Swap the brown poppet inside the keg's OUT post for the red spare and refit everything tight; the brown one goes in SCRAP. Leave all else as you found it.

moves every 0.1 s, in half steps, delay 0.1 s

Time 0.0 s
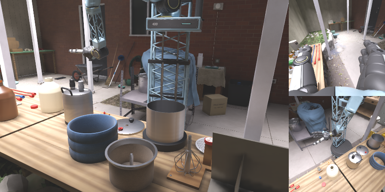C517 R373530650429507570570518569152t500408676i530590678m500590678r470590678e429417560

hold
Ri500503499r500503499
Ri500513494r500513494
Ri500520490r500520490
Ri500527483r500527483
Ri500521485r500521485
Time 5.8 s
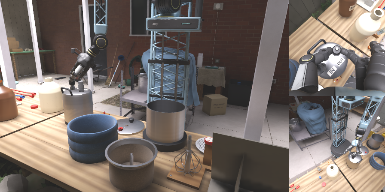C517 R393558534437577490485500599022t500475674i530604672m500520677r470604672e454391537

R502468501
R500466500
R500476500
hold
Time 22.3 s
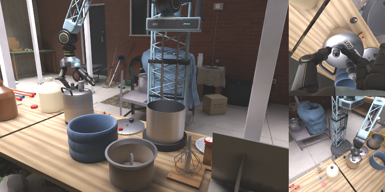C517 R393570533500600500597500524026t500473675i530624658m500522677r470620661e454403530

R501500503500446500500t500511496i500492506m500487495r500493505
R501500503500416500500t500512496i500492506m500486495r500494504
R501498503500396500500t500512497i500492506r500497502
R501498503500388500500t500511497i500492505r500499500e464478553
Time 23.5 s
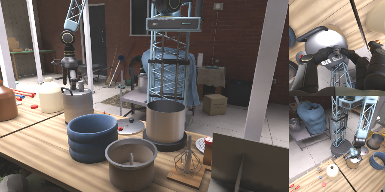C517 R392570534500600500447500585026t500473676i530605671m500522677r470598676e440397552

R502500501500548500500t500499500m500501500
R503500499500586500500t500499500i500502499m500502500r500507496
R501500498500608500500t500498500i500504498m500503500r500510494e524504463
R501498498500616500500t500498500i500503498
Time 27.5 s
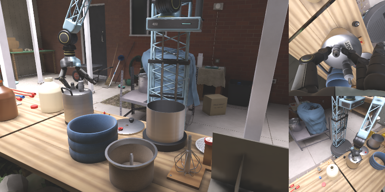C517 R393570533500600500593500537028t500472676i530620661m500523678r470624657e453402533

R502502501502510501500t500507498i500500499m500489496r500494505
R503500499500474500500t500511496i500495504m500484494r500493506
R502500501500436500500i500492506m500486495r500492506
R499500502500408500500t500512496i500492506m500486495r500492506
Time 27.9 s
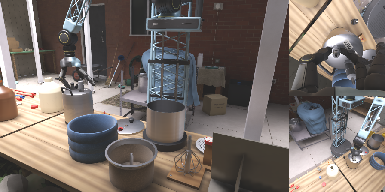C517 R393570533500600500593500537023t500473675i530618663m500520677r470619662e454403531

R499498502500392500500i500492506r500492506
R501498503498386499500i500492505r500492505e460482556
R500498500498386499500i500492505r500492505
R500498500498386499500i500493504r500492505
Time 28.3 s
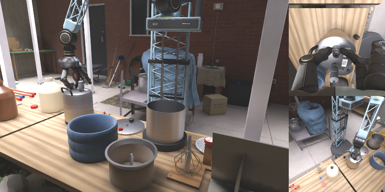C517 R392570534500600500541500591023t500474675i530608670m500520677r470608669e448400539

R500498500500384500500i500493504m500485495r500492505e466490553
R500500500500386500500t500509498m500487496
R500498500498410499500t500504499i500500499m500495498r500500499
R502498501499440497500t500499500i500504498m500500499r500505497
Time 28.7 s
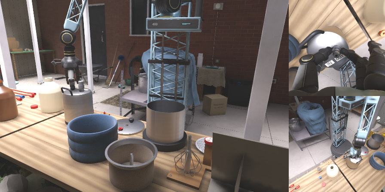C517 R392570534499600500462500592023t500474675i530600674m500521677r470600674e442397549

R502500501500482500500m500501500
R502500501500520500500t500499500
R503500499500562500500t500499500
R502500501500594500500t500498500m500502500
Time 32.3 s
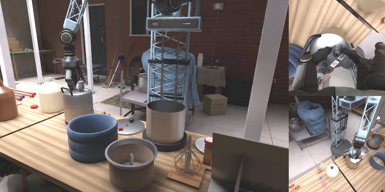C517 R392569534500600500516500599034t500470676i530620661m500527678r470620661e445398544

R503500499502614501500
R503500499502612501500t500503500i500503498m500497500r500503497e533516452
R502500496502608501500t500504500m500495500
R500500500502598501500t500504500
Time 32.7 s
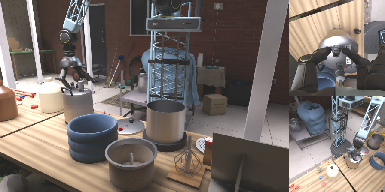C517 R393570533500600500577500564032t500471676i530625657m500526678r470624658e450400536

R501500498500574500500t500501500m500498499
R502500501500542500500t500503499i500497502m500494498r500497503
R501500503500502500500t500508498i500494505m500489496r500494505
R501500503500464500500t500511496i500493506m500485494r500493506
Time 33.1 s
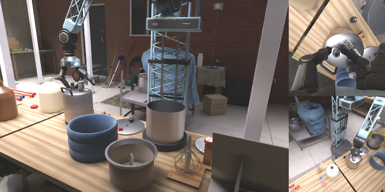C517 R393570533500600500597500524026t500472676i530623659m500521677r470623658e455403529

R499500502500430500500i500492506m500487495r500492506
R499498502500406500500t500512496i500492506m500486495r500492506
R499498502500392500500i500492506r500492506
R499498502500386500500t500511497i500492505r500492505e463478555
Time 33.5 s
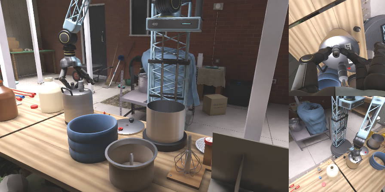C517 R393570533500600500571500570023t500474675i530613666m500520677r470614666e452401534

R499498502500384500500i500492505r500492505
R499498502498384499500i500492505m500485495r500492505
R499500502498386499500i500492505r500492505
R497500501498392499500t500508497i500495503m500489496r500495503
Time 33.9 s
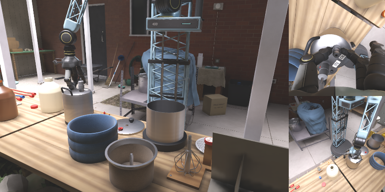C517 R392569534500600500496500600023t500474675i530604672m500521677r470604672e445398545

R498498499500416500500t500503499i500501499m500496499r500501499
R498500499500448500500t500499500i500505497m500501500r500505497
R500500500500490500500
R500500500500528500500t500499500
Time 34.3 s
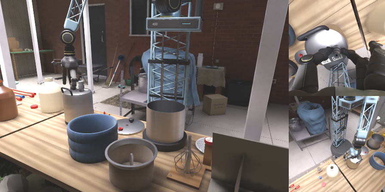C517 R392569534500600500447500585026t500473675i530604672m500522677r470604672e440397551

R501500498500568500500t500499500m500501500
R503500499500598500500t500498500m500502500
R503500499500614500500t500498500m500502500e525508459
R502500501500616500500
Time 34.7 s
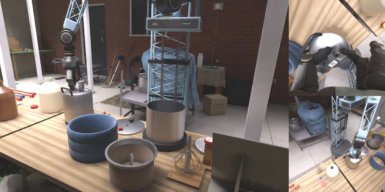C517 R392569534500600500497500600029t500471676i530605671m500524677r470606671e443397547

R500500500500614500500i500507495m500502500r500507495
R503500499502614501500t500501500i500519486m500500501r500519486
R502500496502610501500t500505500m500498501
R502500496502604501500
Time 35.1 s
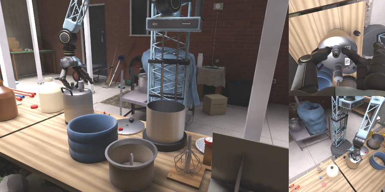C517 R393570534500600500572500569031t500471676i530618663m500525678r470618662e449400537

R500498500500584500500t500501499m500498499r500503497
R502500501500558500500t500504498i500497502m500493497r500497503
R501500503500518500500t500508497i500493506m500487495r500493506
R500500500502480501500t500510497i500492506m500486495r500493506
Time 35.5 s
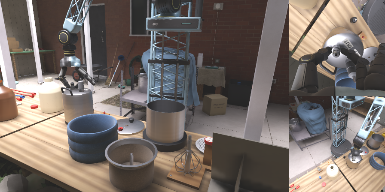C517 R393569533500600500597500523025t500473675i530622659m500521677r470623659e455403529

R499500502500442500500t500511497i500492506m500487496r500492506
R499498502500412500500t500511497i500492506m500487496r500492506e469478543
R499498502500396500500i500492505m500486495r500492506
R499500502500392500500i500492505r500492505
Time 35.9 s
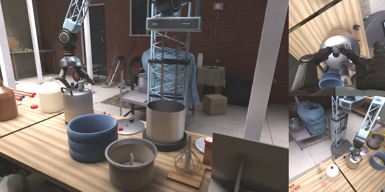C517 R393569533500600500577500564023t500474675i530612667m500521677r470613667e452401533

R499500502498390499500i500492505r500492505
R499500502498386499500i500492505r500494504
R499500502498386499500i500492505m500485495r500493504
R499498502500386500500i500494503r500496502
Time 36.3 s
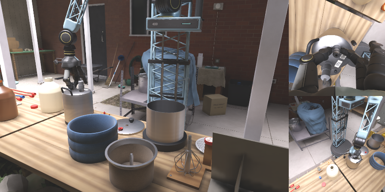C517 R392569534500600500507500600023t500474675i530602673m500521677r470604672e446398543

R498500499500402500500t500505499i500499500m500492498r500499500
R498500499500430500500t500501500i500504498m500499500r500504498
R500500500498460499500t500499500m500501500
R500500500498484499500
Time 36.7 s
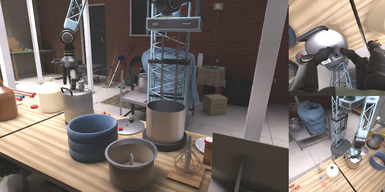C517 R392569534499600500447499585025t500474676i530601674m500522677r470604673e441397550

R500500500t500499499m500500499
Rt500499500m500501500
Rt500498500m500502500
R500500500500510500500t500498500m500502500
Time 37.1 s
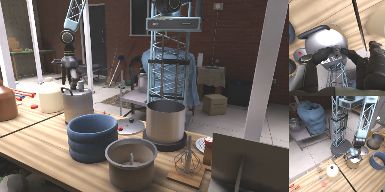C517 R392569534500600500444500583028t500472675i530603673m500524677r470605672e440397552

R502500501500524500500t500499500
R503500499500552500500i500509494m500502500r500508494e511502483
R503500499500584500500t500499500i500513491m500503500r500511492
R502500501502608501500i500514490m500503501r500513491
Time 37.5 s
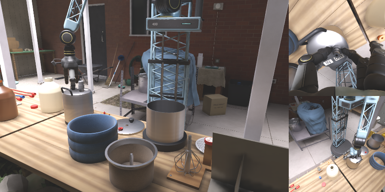C517 R392569534500600500477500597032t500471675i530610668m500526677r470611668e442397548

R503500499502614501500i500513490r500512491
R502500496500614500500i500509493r500509493e532512451
R501500498500614500500i500506495
R499500502502614501500t500502501i500503497m500497500r500503497e533514454
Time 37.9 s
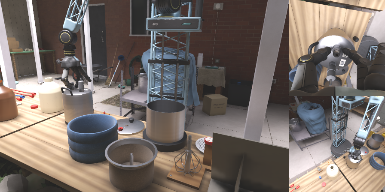C517 R392569534500600500556500583034t500470675i530623659m500528678r470623659e449400538

R501500498502608501500t500504501m500495500
R501498498502596501500m500495500
R501500498500570500500t500502499m500496499
R500500500500538500500t500505498i500497503m500492497r500496504
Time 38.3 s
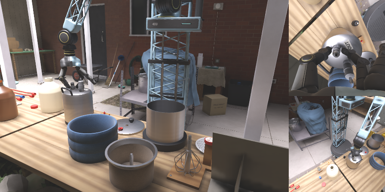C517 R393569533500600500594500533028t500472676i530624657m500523678r470624657e454402531

R501500503500498500500t500510496i500494505m500487495r500493506
R501500503500460500500t500511496i500492506m500486495r500493506
R500500504500426500500t500512496i500492506m500486495r500492506
R500498504500404500500i500492506r500492506
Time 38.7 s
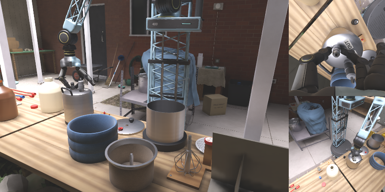C517 R393570533500600500591500541023t500474675i530618662m500520677r470618663e454403530

R500498504500392500500i500492505r500492506
R498498504500388500500t500511497i500492505r500492505
R498498504500386500500i500492505r500492505
R497498501498386499500i500493504r500494504
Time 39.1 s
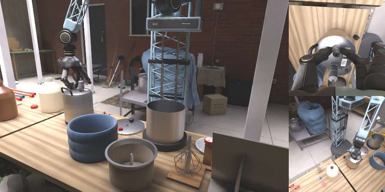C517 R393569534500600501527500596023t500474675i530607669m500520677r470607671e447399541

R497498501498384499500i500493504r500493504
R497498501498390499500t500508498m500489497r500496502e466492553
R496498500500414500500t500502499i500501500m500496499r500501499
R496500498500448500500t500499500i500504498m500500499r500505497
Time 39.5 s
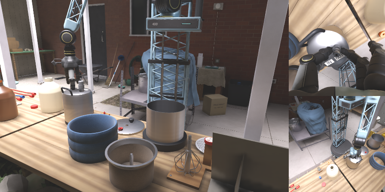C517 R392569534500600500460500592023t500474676i530601673m500521677r470601674e442397548

R499500497500490500500m500500499r500504498
R499500497500528500500t500499500m500501500
R501500498500568500500t500499500
R503500499500600500500t500497500m500502500e521504468
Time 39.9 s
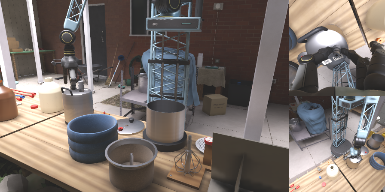C517 R392569534500600500467500594027t500472676i530605671m500523677r470606671e442397548

R503500499499614502500
R500498500499616502500t500499500
R501498498500612500500i500508495m500502501r500508495
R504500497502610501500t500501500i500520486m500501501r500519485
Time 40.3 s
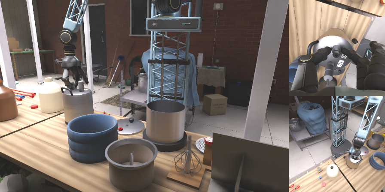C517 R392569534500600499538501592031t500470676i530605671m500524677r470606671e446398542

R503502499502608501500t500505500m500498501
R501500498502604501500t500502499i500510492m500497499r500510492
R498498499500586500500t500500501i500503497m500499500r500507494
R500500500500560500500t500502500m500498500
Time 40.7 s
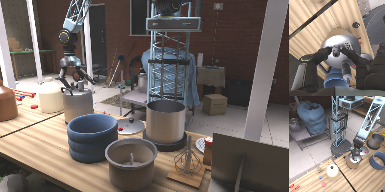C517 R393569533500600500591500541028t500472676i530623658m500523677r470621660e454402531

R502500501500522500500t500506498i500497502m500492498r500499500
R502500501500484500500t500511496i500493506m500486495r500494505e493494510
R502500501500444500500t500512496i500492506m500485494r500493506
R499500502500414500500t500512496i500492506m500486495r500492506
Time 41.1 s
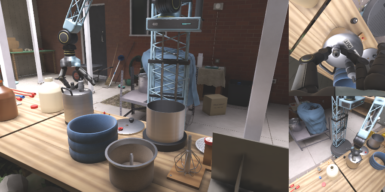C517 R393569533500600500592500540023t500474675i530618662m500520677r470619662e454403531

R499498502500398500500i500492506r500492506
R499498502500392500500i500492505r500492506
R499498502500390500500t500511497i500492505r500492505e464480553
R499498502498388499500i500492505m500485495r500492505
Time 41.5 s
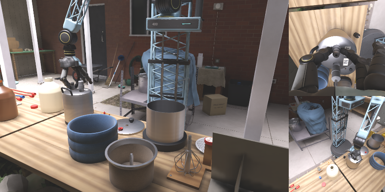C517 R393569534500600500548500588023t500474675i530609668m500520677r470611668e450400537

R499500502498386499500i500492505r500494504
R500500500498384499500i500492504r500493504
R498500499500398500500t500506498i500498501m500492497r500497501
R498500499500428500500t500501500i500504498m500499500r500502498
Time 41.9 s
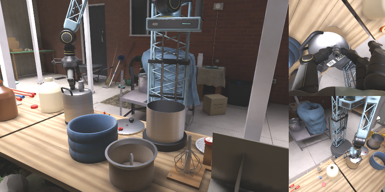C517 R392569534500600500468500595023t500475675i530600673m500521677r470602673e443397548

R500500500500458500500t500499500i500506497m500501500r500505497
R500500500498482499500t500499500
R500500500t500499500
Rt500498500m500500499
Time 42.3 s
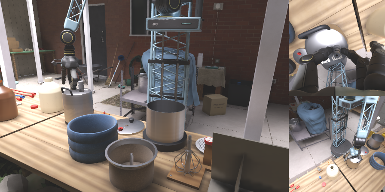C517 R392569534500600500444500583026t500473676i530605671m500523678r470606671e440396552

Rt500496500m500502500
Rm500503500
R500500500500508500500t500499500m500502500
R500500500500524500500i500506496m500502500r500505497
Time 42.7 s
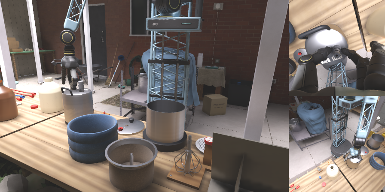C517 R392569534500600500444500583032t500470676i530605671m500525677r470606671e440396552

R502500501502546501500i500512492m500502500r500512492
R502500501502570501500i500513491m500502501r500514490
R503498499500586500500t500499500i500511492r500511491
R501498498500592500500i500508494r500507494
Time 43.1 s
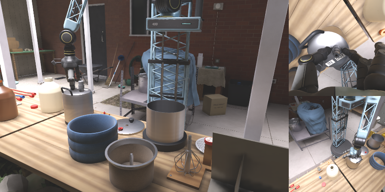C517 R392569534500600500480500598034t500470676i530617663m500527678r470618663e443397548

R500500500500592500500i500505496r500505496e523508464
R501500498500592500500i500503498
R503500499502592501500t500503500i500501499m500497500
R503500499502592501500t500505500m500495500
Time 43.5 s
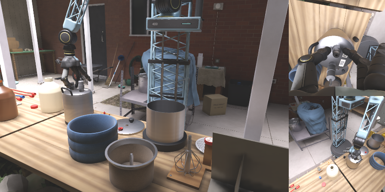C517 R392569534500600500545500589035t500470676i530623658m500528678r470625657e447399541

R503500499502584501500
R498500499500564500500t500502500i500499500m500497499
R499500502500532500500t500504498i500497502m500493497r500498502
R499500502500494500500t500508497i500493506m500487495r500494505
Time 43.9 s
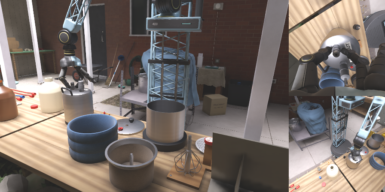C517 R393569533500600500585500553026t500473676i530623658m500522677r470624658e453402532

R502500501500458500500t500510496i500492506m500485494r500491507e484490523
R499498502500430500500i500492506m500487496r500492506
R499498502500414500500t500511497i500492506m500486496r500492506
R499498502500406500500i500492505r500492505
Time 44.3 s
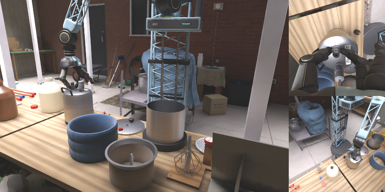C517 R393569534500600500555500583023t500474675i530614665m500520677r470614665e450400537

R499498502500406500500i500492505m500486495r500492505
R499500502498406499500i500492505m500485495r500492505
R499500502498408499500i500492505r500492505
R500500500498408499500t500510497i500492505m500486495r500492505
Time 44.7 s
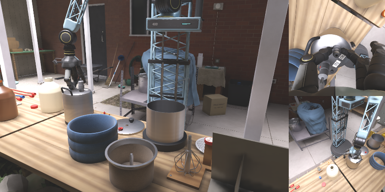C517 R392569534500600500490500600023t500475675i530604672m500521677r470604672e444397545

R500498500500416500500i500492504r500493504
R498494499500436500500
R500492500500460500500e488490523
Rt500509497i500498501m500487495
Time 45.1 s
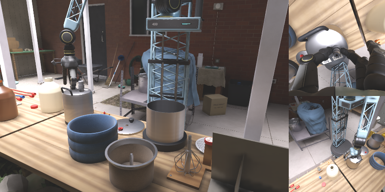C517 R392569534500600500447500585023t500475675i530596675m500521677r470598675e442396550

Rr500499500
hold
Rr500499500
R500490500t500513496m500481493r500498500
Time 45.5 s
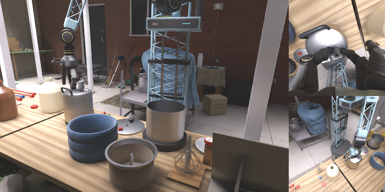C517 R392568534500600500444500583023t500475675i530595676m500521677r470597676e441396552

R500472500t500514495m500480492
R497454496t500515495m500479491
R491446491
R480452478
